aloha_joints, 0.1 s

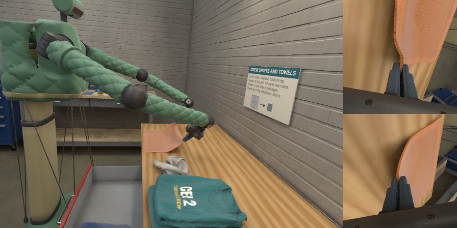R joints 64 32 -83 59 113 -90 -60, 849 -214 897, -50 44 -75, -83 0 55, 3. L joints 72 26 -97 58 106 -94 -58, 847 196 891, -55 -9 -83, -83 0 55, 3. Torso joints 873. Base. Camera 542 -1461 1387, 16 96 -24, 99 -14 7
[1.250, 0.455, -1.690, 1.015, 1.846, -1.637, -1.010, 0.03, 1.123, 0.557, -1.451, 1.029, 1.972, -1.563, -1.050, 0.02, 0.873, 0.000, 0.000, 0.000]

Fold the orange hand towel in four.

[1.247, 0.434, -1.688, 0.972, 1.845, -1.651, -1.029, 0.01, 1.125, 0.534, -1.449, 0.984, 1.974, -1.585, -1.061, 0.02, 0.873, 0.000, 0.000, 0.000]
